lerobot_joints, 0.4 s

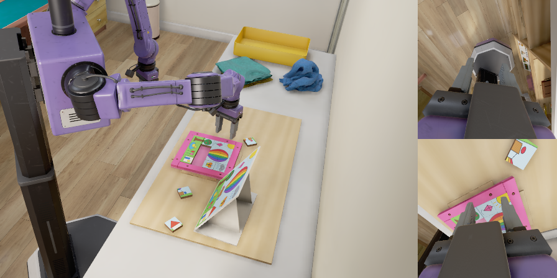R joints 99 24 58 81 -55 -75 41, 551 -117 869, 0 0 -100, 54 -84 0, 51. L joints 141 7 8 133 -47 -16 71, 353 216 867, 0 0 -100, 26 -97 0, 51. Torso joints 777. Base. Camera -46 -1173 1781, 35 70 -62, 91 -40 7
{"right_j1.pos": 98.8, "right_j2.pos": 23.5, "right_j3.pos": 58.3, "right_j4.pos": 81.5, "right_j5.pos": -55.5, "right_j6.pos": -75.5, "right_j7.pos": 41.4, "right_grip.pos": 54, "left_j1.pos": 140.8, "left_j2.pos": 7.1, "left_j3.pos": 7.9, "left_j4.pos": 132.8, "left_j5.pos": -47.4, "left_j6.pos": -15.6, "left_j7.pos": 71.0, "left_grip.pos": 54, "t1.pos": 776.5, "forward.pos": 0.0, "left.pos": 0.0, "turn_left.pos": 0.0}

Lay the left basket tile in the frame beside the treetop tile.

{"right_j1.pos": 88.8, "right_j2.pos": 9.5, "right_j3.pos": 57.7, "right_j4.pos": 43.4, "right_j5.pos": -43.3, "right_j6.pos": -79.8, "right_j7.pos": 52.7, "right_grip.pos": 54, "left_j1.pos": 141.0, "left_j2.pos": 7.2, "left_j3.pos": 8.0, "left_j4.pos": 133.0, "left_j5.pos": -47.3, "left_j6.pos": -15.7, "left_j7.pos": 71.0, "left_grip.pos": 54, "t1.pos": 775.8, "forward.pos": 0.0, "left.pos": 0.0, "turn_left.pos": 0.0}
